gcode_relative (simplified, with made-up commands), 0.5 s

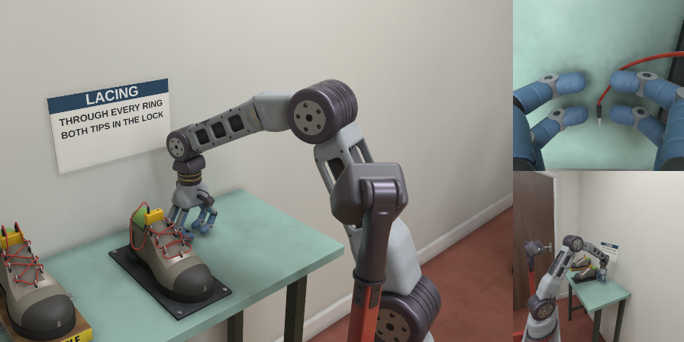R 830 207 6, -2 -1 -100, -17 99 -1, 20, tips 18 -18 131, 18 18 131, -18 18 131, -18 -18 131. Base. Camera -189 696 697, 76 -51 -41, -55 -84 2

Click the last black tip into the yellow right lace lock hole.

G91 G1 X-0.2 Y-0.1 Z-7.0 A-0.1 B0.3 C0.2 S17.2
M100 (thumb) 0.0 2.3 -0.1
M100 (index) 0.0 -1.0 0.1
M100 (middle) 0.0 -2.6 -0.5
M100 (ring) 0.0 1.8 -0.6
